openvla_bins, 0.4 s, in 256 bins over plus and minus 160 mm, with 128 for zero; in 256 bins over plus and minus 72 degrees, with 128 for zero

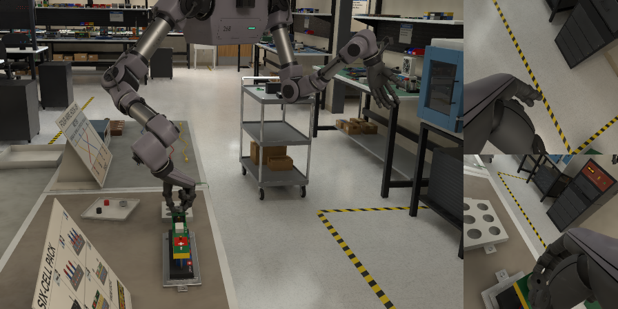R -157 153 1450, -3 96 29, 78 -16 61, 19, tips 14 30 124, 22 65 125, 5 64 124, -11 40 61, -27 37 56. L 585 -212 1742, 52 75 -42, -12 -42 -90, 96, tips 15 12 123, 26 -105 124, 5 -106 125, -16 -106 122, -40 -102 103. Base. Camera 672, 2 -96 -29

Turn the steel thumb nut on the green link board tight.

128 128 128 127 203 151 12 128 128 128 128 127 128 128 128 128 128 128 126 128 128 126 128 128 128 128 128 128 255 128 128 128 128 128 128 128 128 128 128 128 128 128 128 128 128 128 128
